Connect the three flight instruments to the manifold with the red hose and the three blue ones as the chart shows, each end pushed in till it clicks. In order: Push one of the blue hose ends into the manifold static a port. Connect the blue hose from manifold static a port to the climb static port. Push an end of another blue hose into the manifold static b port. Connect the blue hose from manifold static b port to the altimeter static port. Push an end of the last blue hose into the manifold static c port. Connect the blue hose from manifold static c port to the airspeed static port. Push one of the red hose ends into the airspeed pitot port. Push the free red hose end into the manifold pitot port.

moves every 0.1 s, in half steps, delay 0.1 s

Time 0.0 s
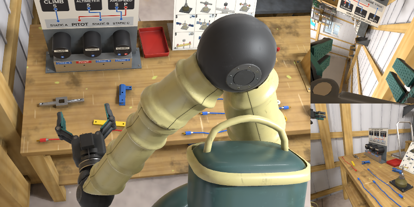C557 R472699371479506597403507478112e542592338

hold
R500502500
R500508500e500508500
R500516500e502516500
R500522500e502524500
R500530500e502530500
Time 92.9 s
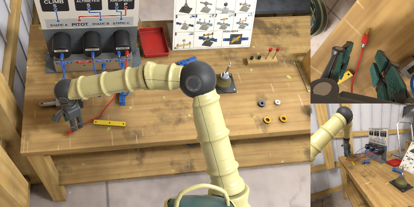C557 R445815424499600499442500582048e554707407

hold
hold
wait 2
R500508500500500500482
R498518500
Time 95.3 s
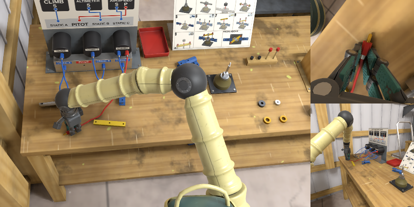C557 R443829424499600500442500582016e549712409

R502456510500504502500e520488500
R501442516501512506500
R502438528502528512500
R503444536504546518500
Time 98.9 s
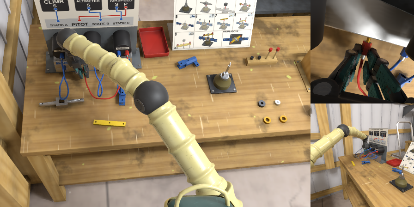C557 R448818491518598503597482513016e521734406

R498508511
R498504511
hold
hold
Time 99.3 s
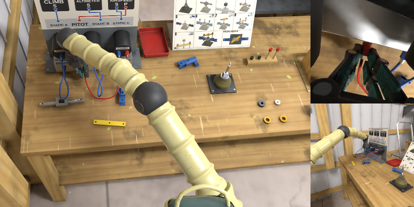C557 R447818492518598503597481512016e520737407

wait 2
R500500508
R499500515
R496500521502500502500
R495500527
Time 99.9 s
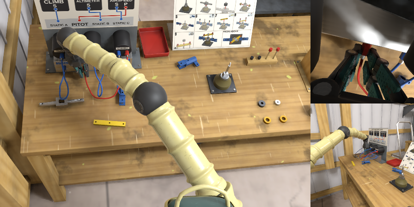C557 R447818492519598502597481512015e520738408

hold
hold
hold
R499500504
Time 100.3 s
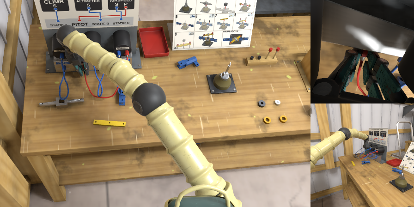C557 R447818494519598502598481512015e519741409

R500500500
R499500496
R501498494
hold
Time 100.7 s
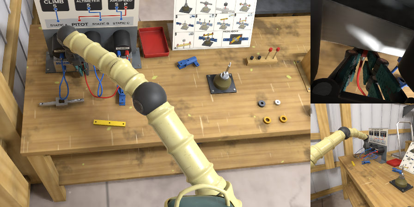C557 R447818494518598503598482512015e520739408

hold
R500500498
R500500500500500500514
R500500500500500500512
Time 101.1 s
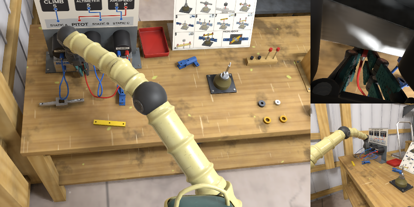C557 R447818494518598503598482512015e520738408

hold
hold
R500498500
R500492498
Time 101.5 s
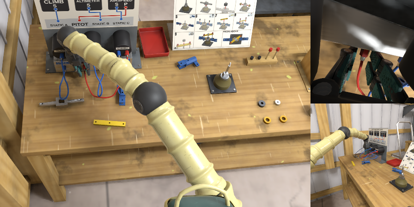C557 R447818494518598503598482512028e520738408

R497484495
R495466485
R493450477
R493434465
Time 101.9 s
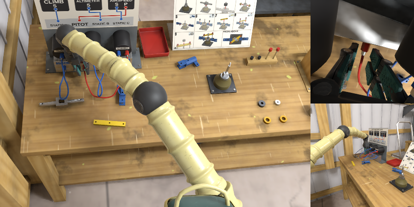C557 R446813492518598504598482512028e520736407

R493428455e511444473
R498424449500500502500
R508426447503500504540
R521428445506500509540
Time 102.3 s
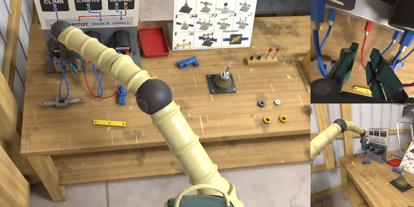C557 R445800484517598504598482512028e523723400

R533434444509498514540
R548442445512498518540
R560448443513498522540
R566448442515498525531
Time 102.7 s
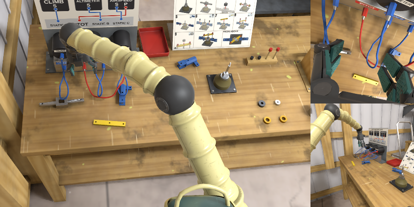C557 R454785471506599513599493512088e535699388

R569448441516498527500e614400430
R569450441515498525500e616414431
R568452443515498525500
R566454445515498523500
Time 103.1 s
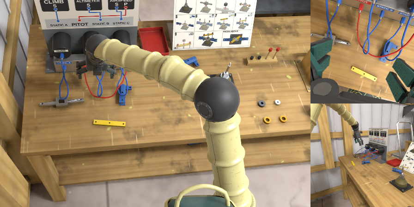C557 R469774459486596525598511514112e559677372

R561458451515498521500
R544468464510500516500
R526480478506500509500
R510494490503500504500
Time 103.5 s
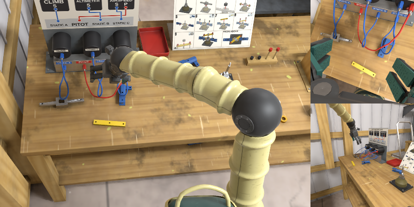C557 R480766450472590534596523517112e579666357

hold
R500500500
hold
hold
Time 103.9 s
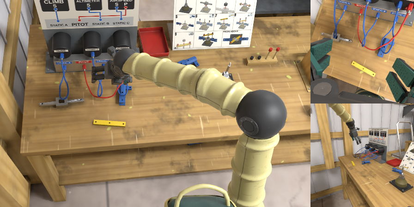C557 R482766449471589535595525517112e581665355

hold
hold
hold
hold
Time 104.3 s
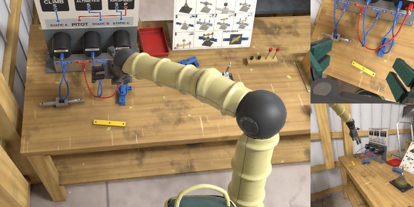C557 R482766449471589535595525517112e581665355

hold
hold
hold
hold
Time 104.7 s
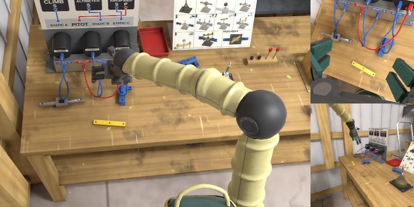C557 R482766449471589535595525517112e581665355

done
